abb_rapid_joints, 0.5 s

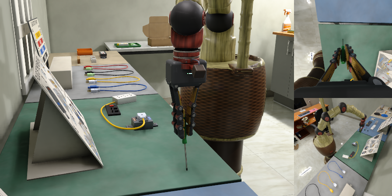R joints -71 42 22 59 0 56 145, 273 707 109, 0 1 -100, 96 27 0, 15. Torso joints 241. Base. Camera 377 1470 419, -1 -96 -29, -100 1 -1
MoveAbsJ [-71.0,41.8,21.8,59.2,0.3,56.0,145.1], vmax, fine, tool0;
g_MoveTo 15.0;
Set_torso [240.7];
Set_base [0.0,0.0,0.0];

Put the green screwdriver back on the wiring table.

MoveAbsJ [-68.8,38.7,26.7,65.6,0.1,48.3,143.0], vmax, fine, tool0;
g_MoveTo 10.4;
Set_base [0.0,-0.1,0.0];
